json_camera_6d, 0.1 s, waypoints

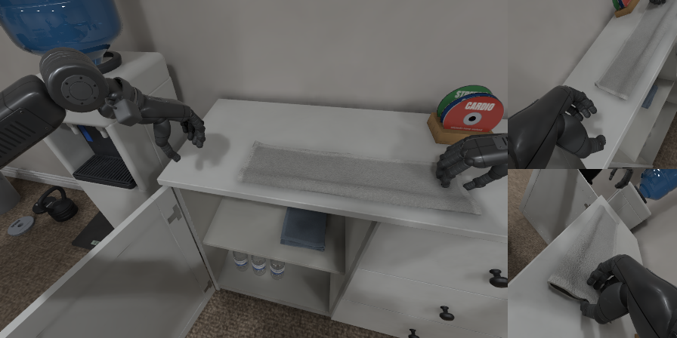R 440 30 523, -2 61 79, -97 -21 14, 29, tips 15 24 125, 21 69 125, 4 69 125, -12 67 122, -28 70 109. L -142 -43 513, 12 68 72, -70 57 -43, 40, tips 16 -19 124, 21 -74 125, 4 -75 125, -12 -75 121, -28 -77 109. Camera 789, -6 -73 -68
{"right": {"position": [0.440, 0.030, 0.523], "rotation": [-0.254, 0.763, -0.595, -0.967, -0.211, 0.143], "gripper": 0.029, "thumb": [0.015, 0.024, 0.125], "index": [0.021, 0.069, 0.125], "middle": [0.004, 0.069, 0.125], "ring": [-0.012, 0.067, 0.122], "little": [-0.028, 0.070, 0.109]}, "left": {"position": [-0.142, -0.043, 0.513], "rotation": [0.709, 0.449, -0.543, -0.695, 0.574, -0.433], "gripper": 0.040, "thumb": [0.016, -0.019, 0.124], "index": [0.021, -0.074, 0.125], "middle": [0.004, -0.075, 0.125], "ring": [-0.012, -0.075, 0.121], "little": [-0.028, -0.077, 0.109]}}

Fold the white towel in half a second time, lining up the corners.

{"right": {"position": [0.436, 0.029, 0.524], "rotation": [-0.255, 0.763, -0.594, -0.967, -0.212, 0.143], "gripper": 0.017, "thumb": [0.015, 0.031, 0.125], "index": [0.021, 0.061, 0.126], "middle": [0.004, 0.062, 0.125], "ring": [-0.012, 0.059, 0.121], "little": [-0.028, 0.063, 0.109]}, "left": {"position": [-0.141, -0.044, 0.514], "rotation": [0.709, 0.449, -0.543, -0.695, 0.574, -0.432], "gripper": 0.040, "thumb": [0.015, -0.020, 0.124], "index": [0.021, -0.074, 0.125], "middle": [0.004, -0.075, 0.125], "ring": [-0.012, -0.075, 0.121], "little": [-0.028, -0.077, 0.109]}}
